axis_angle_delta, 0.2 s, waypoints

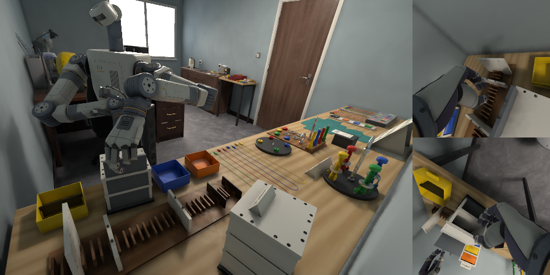R 391 245 921, 72 69 1, 1 0 -100, 27, tips 15 26 124, 21 68 125, 4 68 126, -12 69 122, -28 70 109. L 605 425 1003, 2 -2 -100, -99 -14 -1, 16, tips 15 -31 124, 23 -62 125, 6 -62 125, -10 -40 66, -21 -39 59. Base. Camera 956 738 1314, -87 -21 -44, -27 96 8

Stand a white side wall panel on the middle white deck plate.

right position: 0.0 0.0 0.0; gripper: 2.8; thumb: 0.0 -0.1 0.0; index: 0.0 0.1 0.0; middle: 0.0 0.0 0.0; ring: 0.0 0.0 0.0; little: 0.0 0.0 0.0
left position: 1.8 0.6 -1.4; rotation: 0.00 0.00 -1.00 9.9; gripper: 1.6; thumb: 0.0 -0.1 0.0; index: 0.0 0.0 0.0; middle: -0.1 0.1 0.0; ring: 0.0 0.0 0.0; little: 0.0 0.0 0.0
base: 0.0 0.0 0.0
